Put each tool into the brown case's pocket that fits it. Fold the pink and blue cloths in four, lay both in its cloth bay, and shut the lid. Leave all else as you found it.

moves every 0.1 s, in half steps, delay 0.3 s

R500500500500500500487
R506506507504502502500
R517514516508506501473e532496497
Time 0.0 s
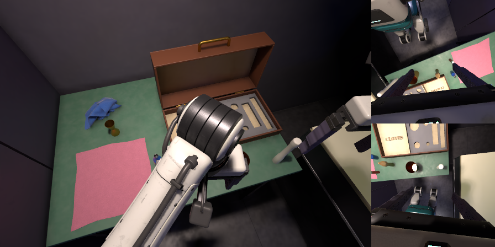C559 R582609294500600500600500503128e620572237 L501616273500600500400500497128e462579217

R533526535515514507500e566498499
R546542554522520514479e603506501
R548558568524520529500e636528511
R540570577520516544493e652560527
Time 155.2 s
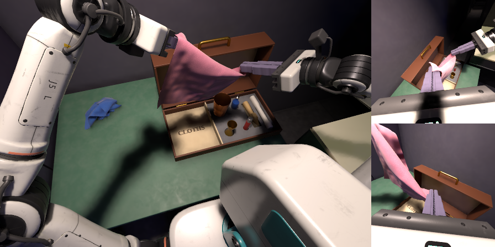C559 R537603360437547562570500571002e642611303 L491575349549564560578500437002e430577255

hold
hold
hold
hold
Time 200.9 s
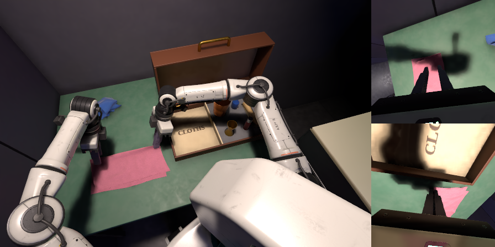C559 R460690333472592474535484408003e553621351 L410677313484596479478517596030e420606253

R501500498504504515500 L624504484522492471500
R501498498505502513500 L620508482522494479500
R500498500506502511500e522492501 L613514483518496489500
R500500500505502509500 L604520484512496492500
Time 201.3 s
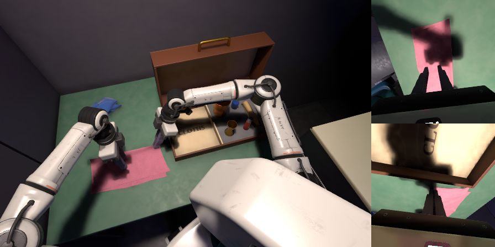C559 R460690333462589477535491407003e560622353 L436677309508599491476511597030e414604244

R501500498504502506500 L593520485507498494500
L567518489502500495500
L541512492
L521506497
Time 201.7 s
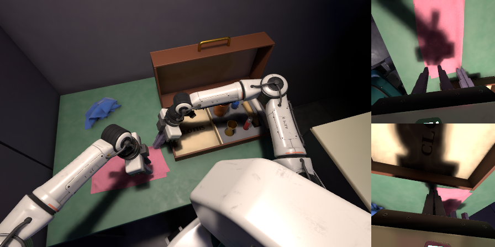C559 R460689333455587481534497406003e565621353 L460680305515599503473501596030e412602238

L509502500501500498500
hold
hold
L504510506502500501500
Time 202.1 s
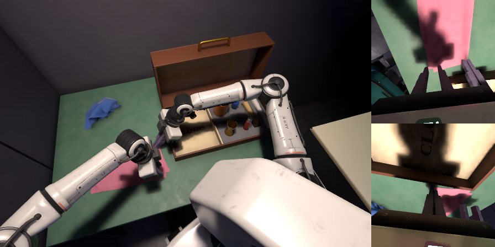C559 R460689332454587481533498406003e565621353 L468683304517599504474501596030e414601241

L509522513504500502500
L509532513504502502500
L508536510504502500500
L504530506
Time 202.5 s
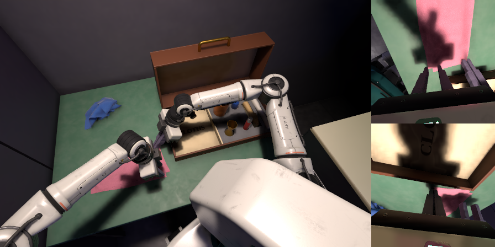C559 R460689332454587481534498406003e565621353 L468683304517598505473500596030e414602241

L501518503e505500504
hold
hold
hold
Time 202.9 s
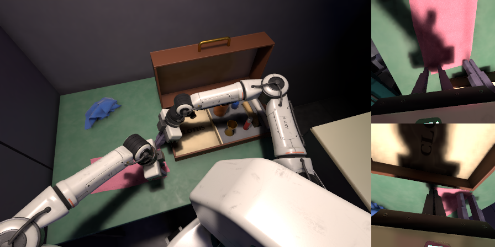C559 R460689332454587481534498406003e565621353 L470691306517598507474497597030e415604244

L500500500
hold
L500504500
L502506501
L502508501
L502508501500500500492
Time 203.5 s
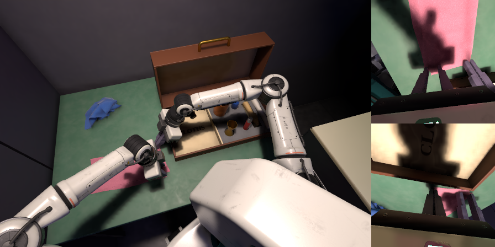C559 R460689332454587481534498406003e565621353 L470691306517598507474497597030e415603244

L502510501
L499510502500500500490
L498508504500500500490
L498508504500500500490
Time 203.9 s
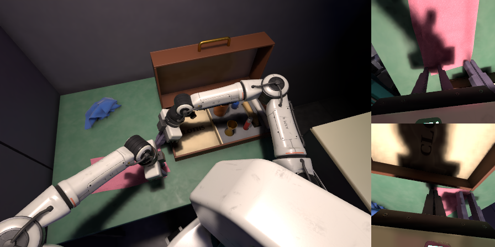C559 R460689332454587481534498406003e565621353 L470692307517598507474497597030e415603245

L499508502500500500494
L499508502500500500495
L499508502
L500510500
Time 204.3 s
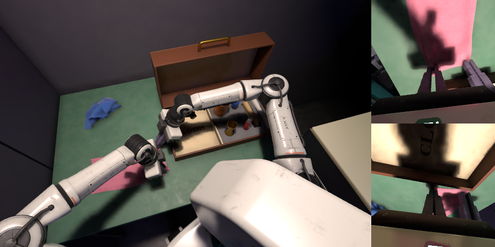C559 R460689332454587481534498406003e565621353 L470692307516598507474497597011e415604245

hold
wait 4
R498494504 L498500499
R497486503 L496488498
R496476500 L496472498501502498500
